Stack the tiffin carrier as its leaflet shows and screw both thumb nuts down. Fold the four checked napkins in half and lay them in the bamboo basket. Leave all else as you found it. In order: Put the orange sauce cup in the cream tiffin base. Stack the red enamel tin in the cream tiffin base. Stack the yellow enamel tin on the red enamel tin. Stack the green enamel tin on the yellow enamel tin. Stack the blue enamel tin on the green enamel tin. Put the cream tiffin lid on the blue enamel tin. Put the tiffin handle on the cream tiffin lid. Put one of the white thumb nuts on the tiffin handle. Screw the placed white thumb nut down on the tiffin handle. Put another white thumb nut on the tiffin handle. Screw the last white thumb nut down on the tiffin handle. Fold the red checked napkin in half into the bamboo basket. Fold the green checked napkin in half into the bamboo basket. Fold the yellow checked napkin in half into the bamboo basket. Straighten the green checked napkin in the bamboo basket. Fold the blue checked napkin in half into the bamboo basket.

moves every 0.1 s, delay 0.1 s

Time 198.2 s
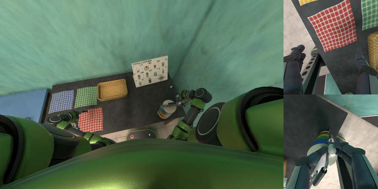C564 R581684321499600495566497425013t500485645i512514647m488517647e549653241 L379699288500600500524500597126t500575645i512426647m488426647e453654238

Rt500501500i500499500
Rt500503498i500496498m500496498
Rt500507497i500494497m500493498
Rt500509496i500492497m500492497
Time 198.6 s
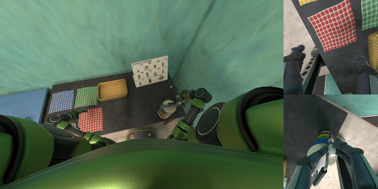C564 R581684321499600495566497425011t500487645i512513647m488516646e549653241 L379699288500600500524500597126t500575645i512426647m488426647e453654238

hold
Rm500493498
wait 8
R500499499500503499500
R500499499500509499500
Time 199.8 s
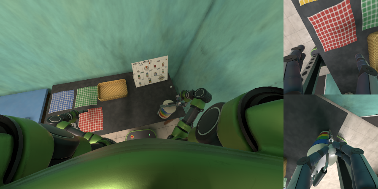C564 R581684321499600495566497425010t500487645i512512646m488515646e549653241 L379699288500600500524500597126t500575645i512426647m488426647e453654238

R500499499500515499500
R501499499500518499500
R501499499500520499500
R500499499500520499500
